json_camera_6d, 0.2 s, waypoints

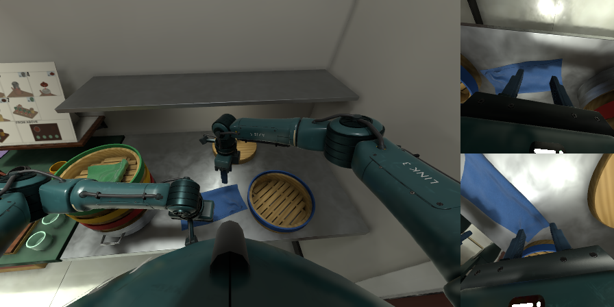R -12 77 631, 1 74 67, 25 -66 71, 50. L -102 201 533, -2 53 85, -100 -7 2, 54. Base. Head 0 46. Camera 609, 0 -70 -72
{"right": {"position": [-0.012, 0.077, 0.631], "rotation": [-0.968, -0.161, 0.194, 0.252, -0.655, 0.713], "gripper": 0.050}, "left": {"position": [-0.102, 0.201, 0.533], "rotation": [-0.066, 0.845, -0.531, -0.998, -0.068, 0.016], "gripper": 0.054}, "base": [0.000, 0.000, 0.000], "head": [-0.001, 0.800]}

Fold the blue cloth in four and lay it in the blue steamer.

{"right": {"position": [-0.020, 0.079, 0.632], "rotation": [-0.923, -0.248, 0.293, 0.384, -0.619, 0.685], "gripper": 0.053}, "left": {"position": [-0.096, 0.200, 0.536], "rotation": [0.008, 0.842, -0.539, -1.000, 0.000, -0.014], "gripper": 0.057}, "base": [-0.001, 0.000, 0.000], "head": [0.002, 0.798]}
